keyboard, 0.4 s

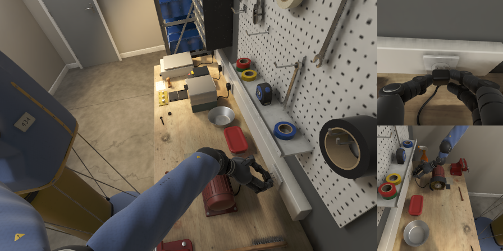R 203 762 385, 76 64 7, 9 0 -100, 28, tips 0 -25 175, 15 26 177, -15 26 177. Camera 885, -11 72 68, 99 15 0

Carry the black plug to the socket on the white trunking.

> f16 j1 x14 thumb 0 -8 5 index 0 7 3 middle 0 7 3
